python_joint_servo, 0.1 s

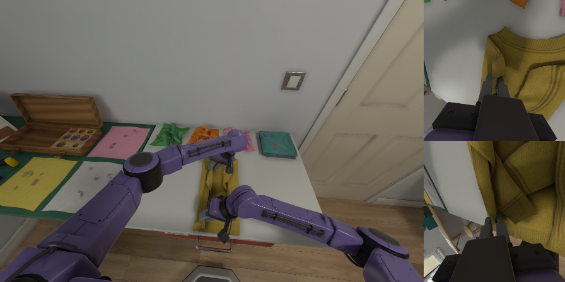R joints 43 36 105 122 -101 -70 95, 334 56 830, -1 61 -79, 1 -79 -61, 13. L joints 77 0 88 56 -67 -129 104, 556 48 840, -1 44 -90, 1 -90 -44, 13. Torso joints 736. Base. Head 6 46. Camera 131 8 1454, 69 7 -72, 10 -100 0
right.servo_j([0.758, 0.635, 1.833, 2.137, -1.760, -1.220, 1.665])
right.gripper.move(0.013)
left.servo_j([1.339, 0.001, 1.539, 0.974, -1.177, -2.257, 1.809])
left.gripper.move(0.013)
torso.move(0.736)
base.move(0.000, 0.000, 0.000)
head.move(0.100, 0.799)

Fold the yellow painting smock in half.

right.servo_j([0.758, 0.644, 1.835, 2.141, -1.756, -1.216, 1.658])
right.gripper.move(0.022)
left.servo_j([1.339, -0.009, 1.538, 0.962, -1.177, -2.256, 1.807])
left.gripper.move(0.022)
